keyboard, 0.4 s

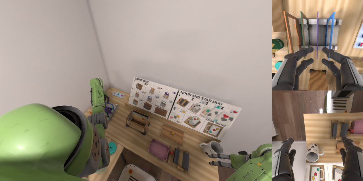R 490 640 50, 0 100 0, -90 0 43, 126, tips 18 -74 147, 18 74 147, -18 74 147, -18 -74 147. L -298 702 520, 1 100 0, 37 0 93, 23, tips 18 20 147, 18 -19 146, -18 -19 146, -18 20 146. Base. Head 26 45. Camera 1684, 0 71 70, 100 0 0

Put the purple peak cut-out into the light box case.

R> a1 L> a32 f29 w10
